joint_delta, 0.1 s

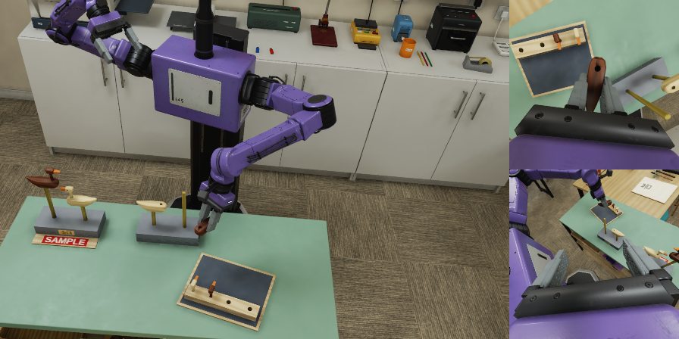R joints 149 78 92 124 116 88 -25, 311 -153 1283, 34 73 -59, 90 -44 -2, 94. L joints 125 51 55 98 84 72 -1, 586 242 971, 32 -13 -94, -38 -92 0, 26. Torso joints 696. Base. Camera 1422 572 2015, -72 -18 -67, -32 94 9

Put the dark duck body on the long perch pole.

L504503516503536513386474 B500500500
